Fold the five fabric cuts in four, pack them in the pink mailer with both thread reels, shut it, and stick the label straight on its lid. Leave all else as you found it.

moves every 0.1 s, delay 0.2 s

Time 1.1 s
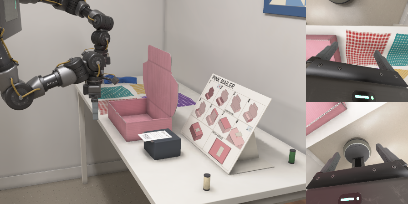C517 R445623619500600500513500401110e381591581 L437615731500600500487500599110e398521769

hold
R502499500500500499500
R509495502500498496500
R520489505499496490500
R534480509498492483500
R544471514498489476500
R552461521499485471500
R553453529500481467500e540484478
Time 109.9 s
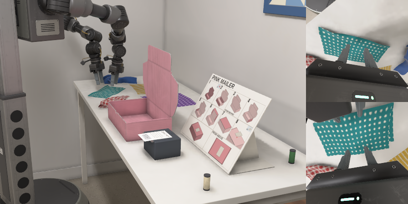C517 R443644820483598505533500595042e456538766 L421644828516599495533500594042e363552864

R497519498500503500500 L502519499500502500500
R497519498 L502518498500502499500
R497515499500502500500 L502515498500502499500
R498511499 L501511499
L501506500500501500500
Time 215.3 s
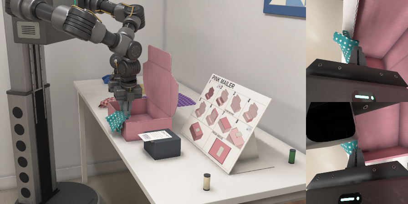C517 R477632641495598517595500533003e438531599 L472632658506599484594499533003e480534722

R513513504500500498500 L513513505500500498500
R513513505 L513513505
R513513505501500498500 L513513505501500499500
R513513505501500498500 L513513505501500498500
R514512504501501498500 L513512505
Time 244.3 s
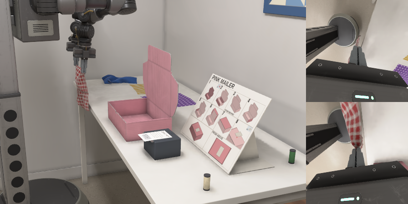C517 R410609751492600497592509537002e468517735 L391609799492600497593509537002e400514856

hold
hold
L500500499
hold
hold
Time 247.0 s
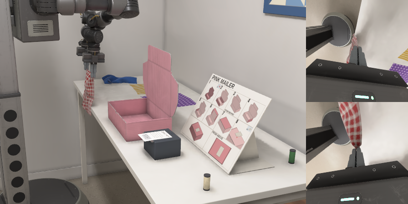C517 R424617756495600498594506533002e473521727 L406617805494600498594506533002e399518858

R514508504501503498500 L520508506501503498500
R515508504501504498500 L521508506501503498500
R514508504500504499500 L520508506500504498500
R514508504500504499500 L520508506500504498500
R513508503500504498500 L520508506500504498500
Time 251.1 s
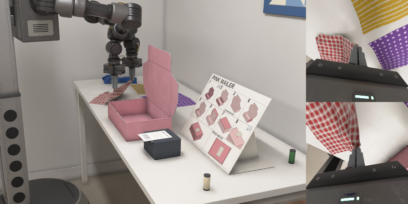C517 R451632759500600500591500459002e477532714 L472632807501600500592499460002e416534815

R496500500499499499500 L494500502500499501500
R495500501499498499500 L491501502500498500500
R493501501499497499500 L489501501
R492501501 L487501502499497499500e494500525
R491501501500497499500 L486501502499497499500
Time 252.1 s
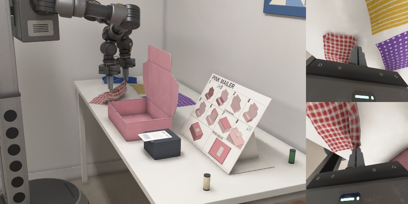C517 R444633760503600499594497466002e474534720 L461633809503600499594497467002e411532833

R487504502499497498500 L482504504499497498500
R487504502499497497500 L483505503499497498500
R487505502499497497500 L483505503499497498500
R487506502500498498500 L483506503499497498500
R488507502500498498500 L483506504499498498500
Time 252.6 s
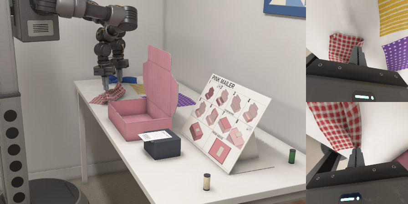C517 R437636762508600497596492472002e470536727 L451636811507600498596492473002e406534844

R488507502499498497500 L484507503499498497500
R488507503499498497500 L485507503499498497500
R488507503499498497500 L485508503500499497500
R488508502499498497500 L485508504500499498500
R489508502e488505515 L487509502499499498500
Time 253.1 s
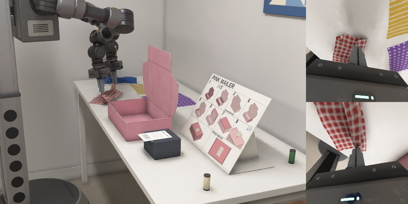C517 R431639763512599497596488475002e465540734 L444639812512599497596488475002e400537852

R489509502500499498500e488507513 L488509502499499498500
R490510502500499498500e488508512 L488510502499499498500
R489510502499500498500e488510511 L488510503500499497500
R490510503499500497500 L488510503
R490511502 L489511502499499498500
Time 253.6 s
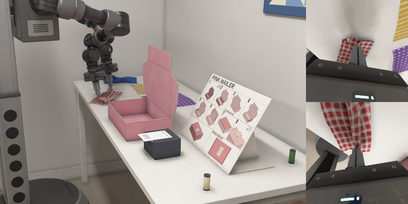C517 R425644764516599495596483477002e459544740 L437644814516599496596484477002e395541857

R491511501500499498500 L491511502499499498500
R493510501500499498500 L492510502
R494509502 L493508502500500498500
R495508501500500499500 L494508501
R496506501500500499500 L495506501
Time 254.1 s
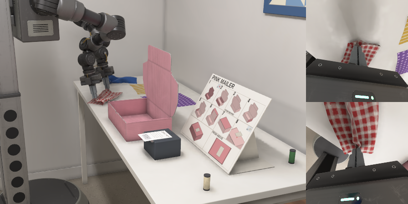C517 R422649765519598495595480478002e454549744 L433649815518598496596481478002e391545859

R497505500 L497505500
R498503500 L498503500
R499502500 L499502500500500499500
L499501500
hold
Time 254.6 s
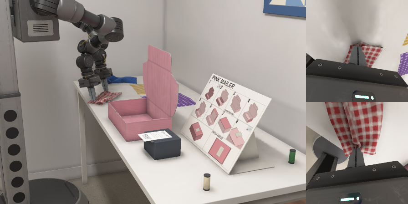C517 R421651765520598495595480478002e452551745 L432651815520598496596480478002e389547860

hold
hold
R500500500500500500526 L500500500500500500526
hold
hold
hold
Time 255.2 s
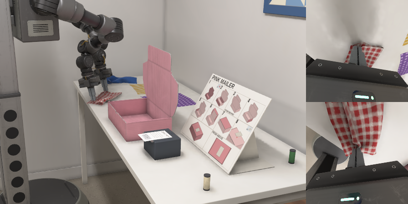C517 R421651765520598495595480478020e452551745 L432651815520598496595480478015e389547860

hold
hold
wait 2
R498500500 L499499500
R496499501 L498499501
R494498502 L496499502e499496503
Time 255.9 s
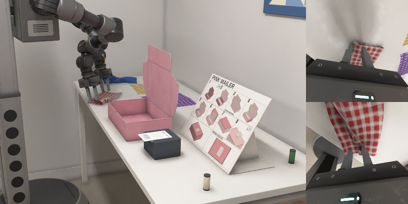C517 R420651765520598495595480478028e452552745 L431651815520598495595480478028e389547860

R493497502 L494498502
R495492501500499500500 L494492501500499501500
R499485500500497501500 L494485499500498502500
R503480500500495502500 L494480498500495502500
R506480499500493503500 L493480498500493503500
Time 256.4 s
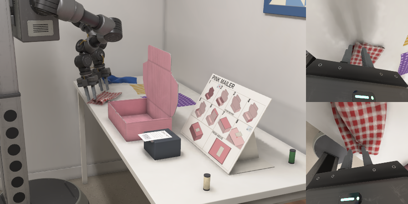C517 R418648766520598496596480479028e451550746 L429648816519598496596480479028e389544862

R509484500501490503500 L492484497500491503500
R512488500501488503500 L492488497500489504500
R515492501502487503500e517486486 L491492496499487504500
R516493502502485503500 L492493495498485503500
R518494503503483503500 L491495494498484503500
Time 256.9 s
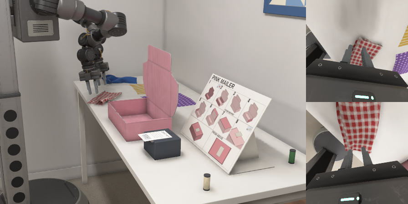C517 R422641766516599499599484494028e459542742 L425641815515599498599485493028e390540863

R519495504503483503500 L492496493497483503500
R520496505503482503500 L492496492497483502500
R519497506503481503500 L493497491497482502500e500501500
R518497506502481503500 L494497491496482501500e500501499
R518497507502482503500 L495498489496482501500
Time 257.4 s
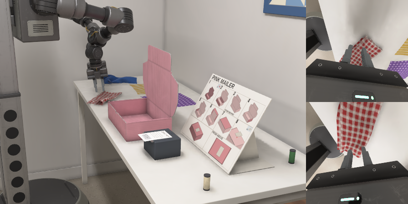C517 R431639768509599507597489522028e468537731 L421639811511599497597489522028e390542862

R516498508502482503500 L496498489496483501500
R514499509502482503500 L496499489497483501500
R512500509501483503500 L496500489497483501500
R510500509501483503500e503493497 L497501487497483501500
R509501509501484503500e501493501 L498501488497484500500
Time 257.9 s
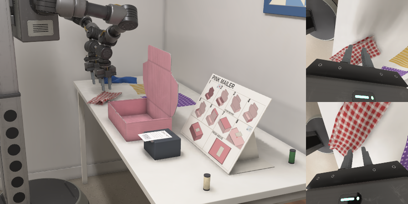C517 R439638772501599512585493552028e472534724 L419638806511599494586493551028e390544861

R509502510501484502500 L499502488498484500500
R508502510500483502500 L500503487498484500500
R506503510500483502500 L502503487498484500500
R505504510500484503500 L502503487498484500500
R503505510500484503500 L502504488498484500500
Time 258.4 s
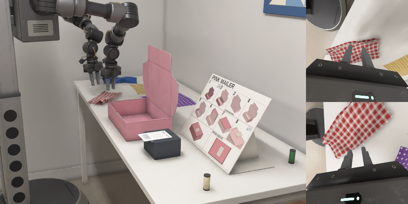C517 R444639777492599512565496576028e472531726 L419639799513599493565497575028e391548858

R503504509500484502500 L503505489498484499500
R502504508499486501500e494506509 L504505490498486499500
R501504508499488501500e495508505 L504505490498487500500
R499505506500489501500 L504504492499489500500
R500504504500491501500 L503504494499491499500
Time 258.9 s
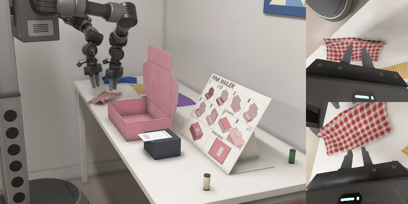C517 R445641781486599508546499589028e469533730 L420641794515599494546499589028e392553853

R499503503500493501500 L502503495499493499500
R499502502499495500500 L502502497499495500500
R499502501500497500500 L502501498500497500500
R500501501
R501501500500499500500
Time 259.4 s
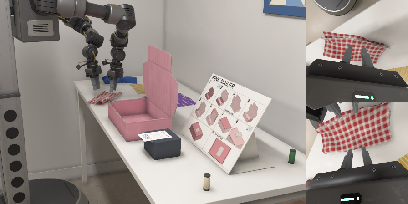C517 R445643783484599505533500594028e468534733 L422643792516599494533500594028e393555851

hold
hold
hold
hold
R498500500500501500540 L500501499500500500540
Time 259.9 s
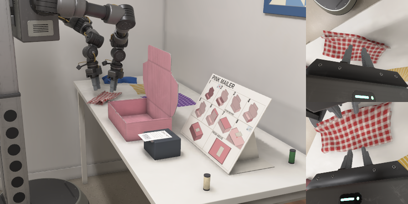C517 R445643783484599505532500595028e467535733 L422643791516599494533500594028e393555851

R497501500500502500540 L500502499500500500540
R495503501500501501540 L500504499500500500540e500500500
R494505502500501501538 L500506500500501500532e500500500
R494508501 L501508500
R494509500500501500500 L500509500500501500500
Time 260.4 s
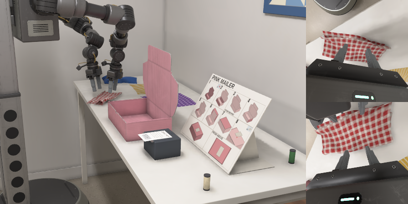C517 R444644784483598506534500594063e467536733 L422644791516599494533500594070e393555850

R496509500 L501509499
R498509500 L500509499499501499500
R499509500500501500500 L500509499
R498510500 L500509500500501500500
R498510500 L501509500
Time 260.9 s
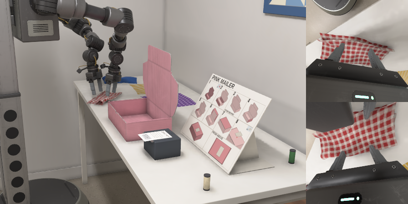C517 R442649784483598506535501594073e465540734 L422649791517598493535501594073e391558850

R499510500 L501510499
R499508500501501499500 L500509499
R499508500 L499508500
R499505500 L500505500
R500503500 L500504500
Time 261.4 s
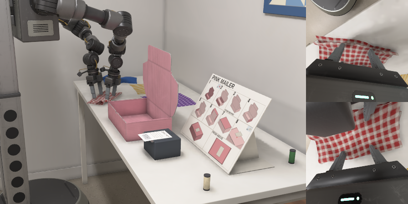C517 R441654784484598507536500593073e464543734 L422654791516598494535500593073e391561849

R500501500
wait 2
R500500500
R500501500
R500502500 L500501500
R499503500 L500503500
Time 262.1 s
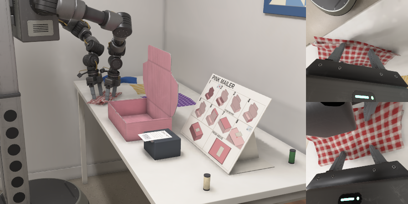C517 R441654784484598507536500593073e463544734 L422654791516598494535500594073e390562849

R499503500 L500503500
R499504500 L500504500
hold
R500503500500500501500 L500503500
hold
